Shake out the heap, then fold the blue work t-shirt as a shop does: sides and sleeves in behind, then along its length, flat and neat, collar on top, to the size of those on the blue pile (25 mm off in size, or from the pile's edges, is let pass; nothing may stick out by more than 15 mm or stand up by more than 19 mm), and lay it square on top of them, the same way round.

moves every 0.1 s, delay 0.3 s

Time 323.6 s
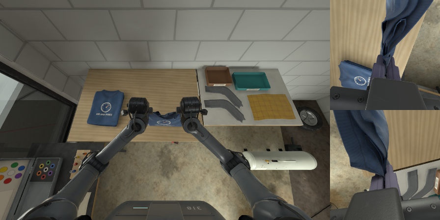C569 R522662308500598517500483598007e574641238 L469661308501598517499517402008e416641239 E500569

hold
R500499500
hold
hold
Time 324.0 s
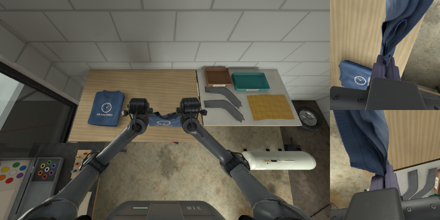C569 R522662308500598517500483598007e574641238 L469662308501598517499517402008e416641239 E500569

hold
hold
hold
hold
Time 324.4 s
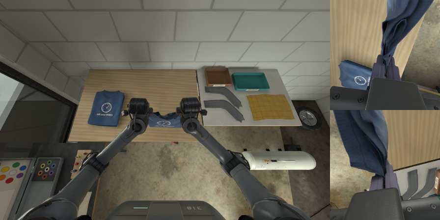C569 R522662308500598517500483598007e574641239 L469662308501598517499517402008e416641239 E500569

hold
hold
hold
hold
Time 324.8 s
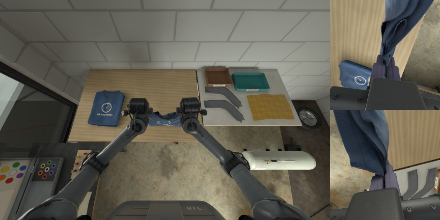C569 R522662308500598517500483598007e574641239 L469662308501598517499517402008e416641239 E500569

hold
hold
hold
hold
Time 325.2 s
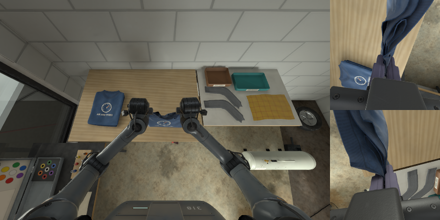C569 R522662308500598517500483598007e574641239 L469662308501598517499517402008e416641239 E500569

hold
hold
hold
hold
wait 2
